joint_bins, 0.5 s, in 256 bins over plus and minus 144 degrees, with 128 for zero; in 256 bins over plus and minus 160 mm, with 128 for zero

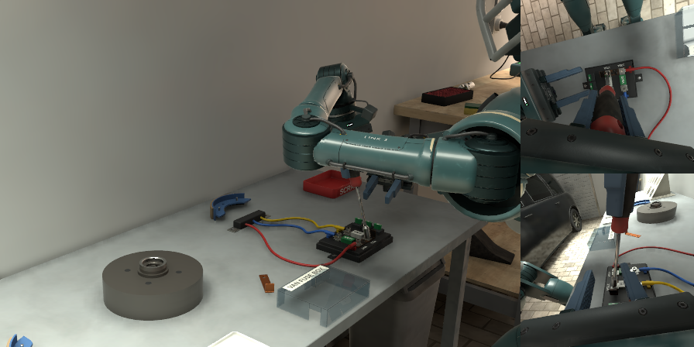R joints 61 56 -81 108 -34 46 -87, 384 -58 117, -14 95 -29, 99 15 0, 42. L joints 90 18 -78 89 -75 100 -131, 416 9 189, -23 -12 -96, 41 89 -21, 33. Torso joints 347. Base. Camera -286 1294 652, 57 -76 -31, -80 -60 2

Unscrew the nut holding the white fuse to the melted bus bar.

128 124 127 128 126 124 130 97 129 127 127 133 125 128 129 0 128 128 128 128
